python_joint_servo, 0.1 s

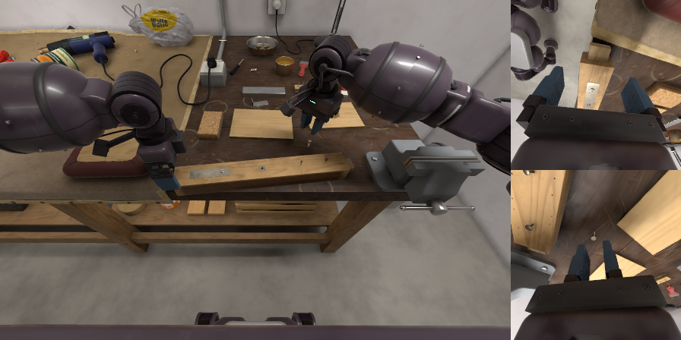R joints 73 49 -51 98 -108 97 -76, 659 -151 86, 0 0 -100, 71 71 0, 24. L joints 72 67 -63 127 77 -86 -8, 517 190 86, 0 0 -100, 99 12 0, 94. Torso joints 175. Camera 232 0 455, 60 0 -80, 0 -100 0
right.servo_j([1.276, 0.848, -0.898, 1.702, -1.892, 1.688, -1.334])
right.gripper.move(0.024)
left.servo_j([1.264, 1.172, -1.092, 2.217, 1.336, -1.508, -0.139])
left.gripper.move(0.094)
torso.move(0.175)

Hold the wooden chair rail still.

right.servo_j([1.278, 0.864, -0.950, 1.691, -1.883, 1.624, -1.733])
left.servo_j([1.223, 1.147, -1.121, 2.188, 1.272, -1.475, -0.150])
